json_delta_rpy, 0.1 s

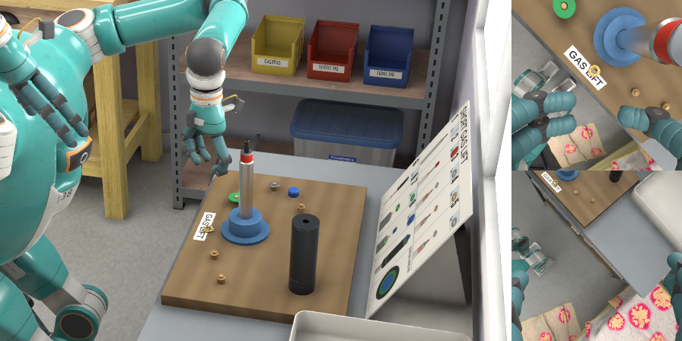R 272 -343 440, 37 24 -90, 75 -65 13, 126, tips 0 -75 146, 12 74 147, -12 74 147. L 428 0 175, 2 0 -100, 71 -70 2, 34, tips 0 26 129, 12 -25 131, -12 -25 131. Base. Camera 760 -1385 1040, -14 84 -52, 98 18 2

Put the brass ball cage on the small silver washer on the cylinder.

{"left": {"position": {"x": -0.8, "y": 0.2, "z": -20.7}}}
